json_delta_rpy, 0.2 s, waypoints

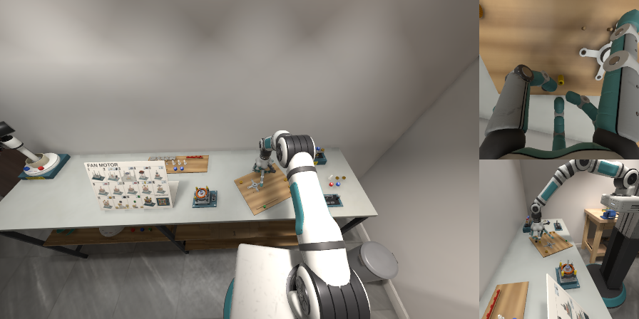R 699 128 901, 0 1 -100, 31 95 1, 22, tips 0 -19 132, 110 -36 132, 11 16 133, -11 15 133, -108 -35 133. Base. Camera 22 197 1808, 64 8 -76, 12 -99 0

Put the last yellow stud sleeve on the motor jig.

{"arm": {"position": {"x": -0.4, "y": 0.2, "z": -7.0}, "rotation": {"roll": -0.1, "pitch": -0.3, "yaw": -0.1}, "thumb": {"thumb_x": 0.0, "thumb_y": 0.7, "thumb_z": 0.0}, "index": {"index_x": 3.5, "index_y": -1.1, "index_z": -3.6}, "middle": {"middle_x": 0.0, "middle_y": 0.2, "middle_z": 0.0}, "ring": {"ring_x": 0.0, "ring_y": 0.1, "ring_z": -0.1}, "little": {"little_x": -3.9, "little_y": -1.2, "little_z": -3.9}}, "base": {"forward": 0.1, "left": 0.2, "turn_left": 0.0}}
